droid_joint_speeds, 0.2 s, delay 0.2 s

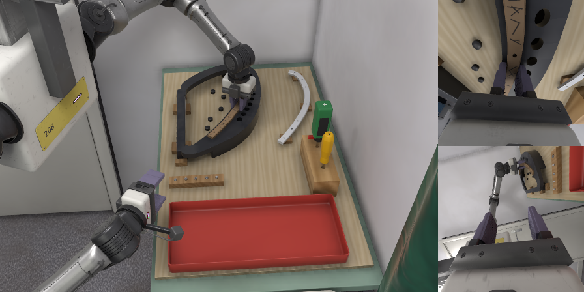R joints 15 44 -34 133 99 -43 43, 344 -69 243, 5 99 -14, -1 -14 -99, 60. L joints 46 82 -75 110 75 -66 116, 373 479 76, 0 0 -100, 100 -8 0, 20. Torso joints 359. Base. Camera 738 -718 1084, -25 68 -69, 95 33 -2

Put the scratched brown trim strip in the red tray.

[0.00, 0.01, 0.01, 0.00, 0.01, 0.00, -0.01, 0.36, 0.09, 0.00, 0.09, 0.14, 0.04, -0.19, 0.02, 0.99, 0.000, 0.000, 0.000, 0.00]
